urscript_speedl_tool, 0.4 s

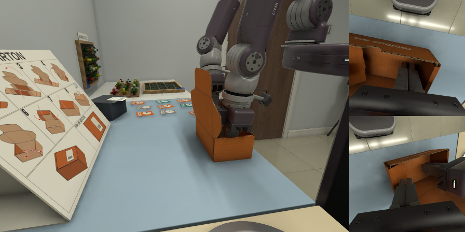R 116 193 526, 2 89 -45, 15 -45 -88, 5. L 131 243 423, -9 99 6, 15 7 -99, 6. Base. Camera 258, -1 34 94, 100 2 0

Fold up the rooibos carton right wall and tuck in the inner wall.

speedl(in_tool([-0.001, 0.000, 0.001, 0.00, 0.00, 0.00]), a=5) # right
rq_move(233) # right
speedl(in_tool([-0.001, 0.000, 0.001, 0.00, 0.00, 0.00]), a=5) # left
rq_move(233) # left
set_base([0.000, 0.000, 0.000])
